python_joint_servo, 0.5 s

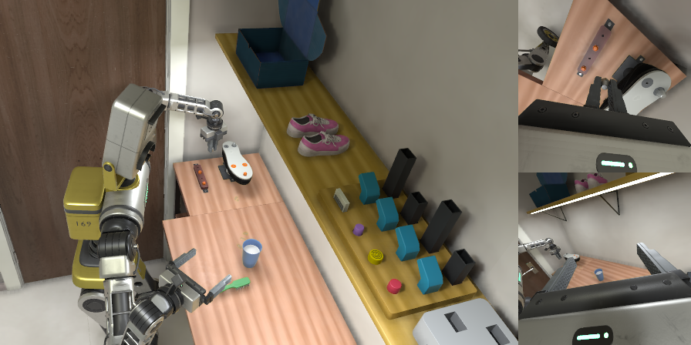R joints 12 54 62 119 -58 88 -13, 300 -360 1300, 68 73 -7, 73 -68 2, 110. L joints 69 92 -78 90 -89 81 124, 344 550 937, 0 0 -100, 81 59 0, 14. Torso joints 438. Base. Camera 226 -1117 2315, 15 73 -66, 99 -8 14
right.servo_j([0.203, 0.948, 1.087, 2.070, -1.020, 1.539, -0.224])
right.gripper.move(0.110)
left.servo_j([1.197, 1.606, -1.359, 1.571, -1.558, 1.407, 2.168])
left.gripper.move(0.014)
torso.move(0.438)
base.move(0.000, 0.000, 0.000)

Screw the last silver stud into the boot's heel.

right.servo_j([0.201, 0.944, 1.089, 2.072, -1.020, 1.541, -0.225])
left.servo_j([1.281, 1.348, -1.318, 1.088, -1.617, 1.514, 2.632])
left.gripper.move(0.000)
torso.move(0.439)
